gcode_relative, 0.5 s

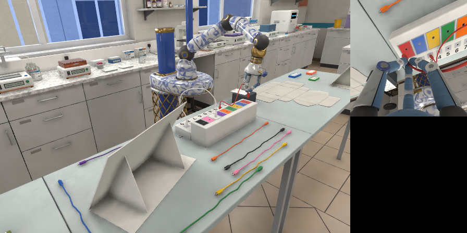R 567 -18 181, -13 -10 -99, -78 -60 16, 3, tips 0 -11 147, 8 5 147, -8 5 147. Base. Camera 1212 -1096 593, -69 58 -42, 66 75 -4

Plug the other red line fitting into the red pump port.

G91 G1 X0.9 Y-1.8 Z-11.5 A-11.9 B-0.4 C0.9 S2.8
M100 (thumb) 0.0 -2.2 -0.6
